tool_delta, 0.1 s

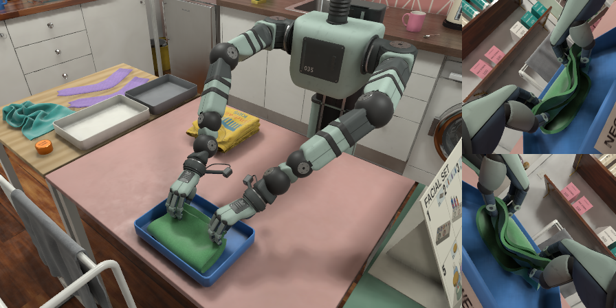R -132 693 669, -19 90 -39, -40 -43 -81, 7, tips 13 31 103, 17 51 105, 3 51 104, -11 48 102. L -33 689 592, -38 90 -22, 76 44 48, 4, tips 14 -34 103, 18 -50 105, 3 -50 105, -11 -45 102. Base. Camera 1534, 0 59 81, 100 0 0

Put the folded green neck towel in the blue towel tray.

R501494507506500500493t501515494i500490496m501496498r500498499 L501506506494500500496t501486494i499511496m500504498r500500500 B500500500
